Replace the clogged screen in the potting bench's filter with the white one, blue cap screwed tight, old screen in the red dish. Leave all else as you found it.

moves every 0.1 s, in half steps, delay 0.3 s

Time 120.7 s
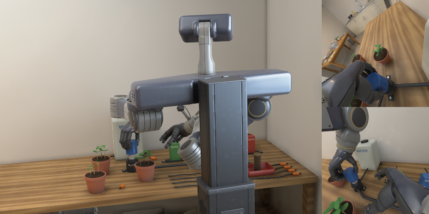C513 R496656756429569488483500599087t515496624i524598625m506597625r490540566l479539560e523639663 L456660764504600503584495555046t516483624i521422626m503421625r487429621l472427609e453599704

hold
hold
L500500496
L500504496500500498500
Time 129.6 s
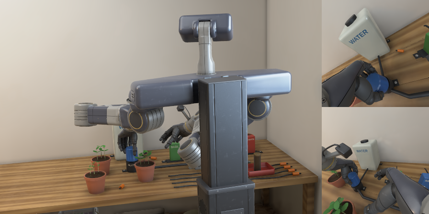C513 R496656756429569488483500599087t515496624i524598625m506597625r490540566l479539560e523639663 L456667763502600491530491405049t516486624i521422625m504422626r487429621l472427609e420599677

L500498498500576498500t500473494i500517497
L502498498500578500500t499474494e515532517
L502498498500584502500t499475495i499516498m501510498
L502498496500588500500t499477496i499514498
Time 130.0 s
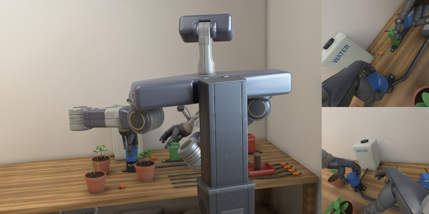C513 R496656756429569488483500599087t515496624i524598625m506597625r490540566l479539560e523639663 L456667763497600491469491405047t516484624i521422626m504422625r487429621l472427609e417603672

L500498496500596500500t499479496i498513498m500509498e547508562
L500500496500606502500t499481496i499512498
L500500496500602502500t500482497m501509498
L500498498500586500500m501508498
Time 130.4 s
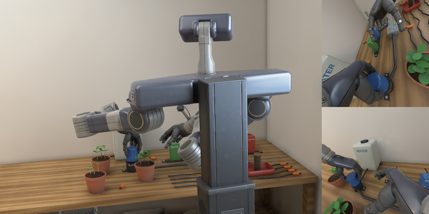C513 R496656756429569488483500599087t515496624i524598625m506597625r490540566l479539560e523639663 L456667762493600495419491442048t515485624i522422626m504422626r487429621l472427609e422610677

L502498498500556500500t500479496i499513498m501509498
L502498498500524502500t500478496
Lt499477496i499513498
hold
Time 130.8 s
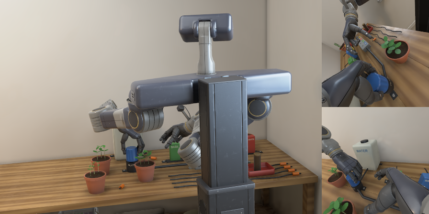C513 R496656756429569488483500599087t515496624i524598625m506597625r490540566l479539560e523639663 L456667762492600501401492512048t515485624i522422626m504422625r487429621l472427609e437608693

Lt499479496
L502498498500496502500t500490499i499506499m500504499
L502498498500492502500t500501500i500499500m500499500
L502498498500486502500t500502500i500498500m500498500r500498500l500498500
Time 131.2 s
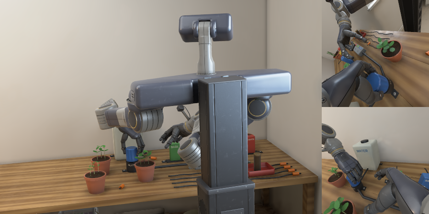C513 R496656756429569488483500599087t515496624i524598625m506597625r490540566l479539560e523639663 L456667762492600502403492522048t516485624i522422626m504422625r487429621l472427609e440607696

L502498498500478500500t500503500i500498500m500498500r500496500l500496500e479500483
L502498498500460500500t500503500i500497500m500497500r500495500l500495500
L504498498500438500500t500506500i500494500m500494500r500488500l500488500
L504498498502418500500t500504500r500488500l501490501e437512437
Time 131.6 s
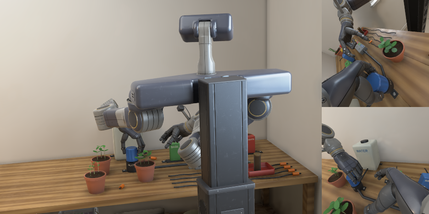C513 R496656756429569488483500599087t515496624i524598625m506597625r490540566l479539560e523639663 L456667762491600501401491514052t515488624i522420626m504420625r487428621l472426609e438607694

L502498500502404500500i499497500
L502498500500402500500l500497500
L506498500500410500500e466482456
L506498500500416500500
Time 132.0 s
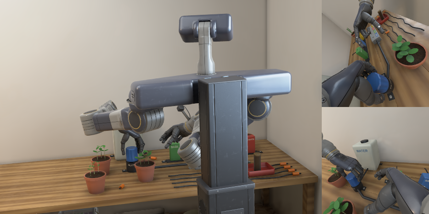C513 R496656756429569488483500599087t515496624i524598625m506597625r490540566l479539560e523639663 L456667763491600497408490462063t515492625i522414626m504414625r487416621l472414610e427609684

L504498500500420500500
L502498500500422498500
L500498500502424498500
L500498500500422500500
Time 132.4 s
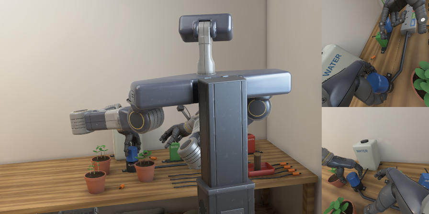C513 R496656756429569488483500599087t515496624i524598625m506597625r490540566l479539560e523639663 L456668763495600492452490413063t515493624i521414626m504414625r487414621l472412610e418606673

L502498502500420500500
L502498502500416500500
L500498500500406500500e536496550
L500498500500394500500e551496564
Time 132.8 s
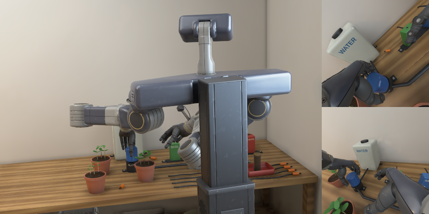C513 R496656756429569488483500599087t515496624i524598625m506597625r490540566l479539560e523639663 L456667763501600491509491401063t515493624i521414626m504414625r487414621l472412610e418599674

L498498500500386500500
L500498498500384500500e569510567
L500500496498386500500
L500498496498386500500
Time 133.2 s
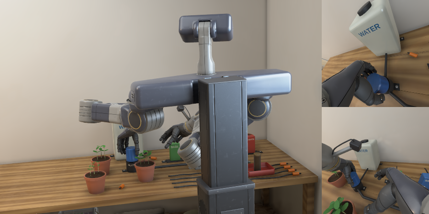C513 R496656756429569488483500599087t515496624i524598625m506597625r490540566l479539560e523639663 L456667764507600494574491434063t515493624i521414626m504414625r487414621l472412610e425598684

L502500494498386500500e584520552
L502500492500386500500
L502498494500400502500
L502500494498420500500
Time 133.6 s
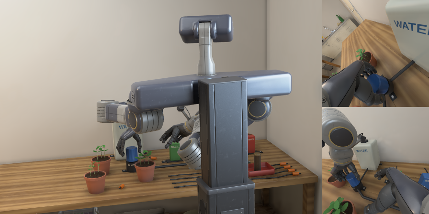C513 R496656756429569488483500599087t515496624i524598625m506597625r490540566l479539560e523640663 L455667764509600502598491515063t515493624i521414626m504414625r487414621l472412610e440602697

L502500494500452500500
hold
L500498496500498500500
L500498498500500500500
